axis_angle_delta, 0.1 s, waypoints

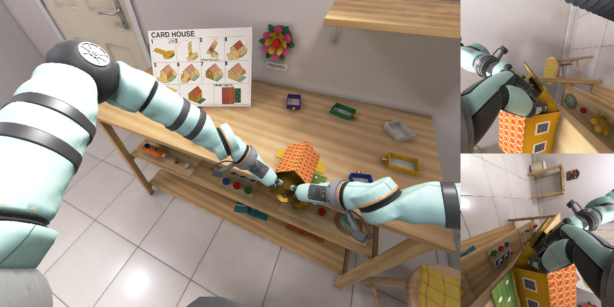R 479 -43 46, 52 12 -85, -11 99 7, 0, tips 12 32 104, 16 42 105, 3 43 105. L 495 32 47, 43 -31 -85, 48 87 -7, 0, tips 13 -33 104, 15 -44 106, 3 -42 105. Base. Camera 162 27 547, 61 24 -76, 31 -95 -5

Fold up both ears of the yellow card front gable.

right position: 0.1 0.1 0.0; rotation: -0.75 -0.64 -0.18 0.4; thumb: 0.0 -0.1 0.0; index: 0.1 0.0 0.0; middle: 0.0 0.1 0.0
left position: 0.0 0.0 0.0; rotation: -0.15 -0.82 -0.55 0.4; thumb: 0.0 0.1 0.0; index: 0.0 -0.1 0.0; middle: 0.0 -0.1 0.0
base: 0.0 0.0 0.0
